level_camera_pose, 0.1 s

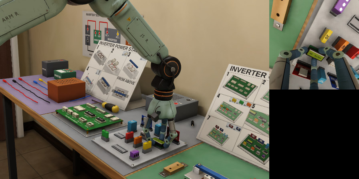R 103 423 868, 0 100 0, -65 0 76, 33, tips 0 -29 147, 20 11 147, -20 11 147. Base. Camera 451, 1 28 96, 100 -5 0
R526606467500600500435500576033t500500500i500500500m500500500 B500500500

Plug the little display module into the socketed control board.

R526606467500600500435500576015t500511496i486492493m513493493
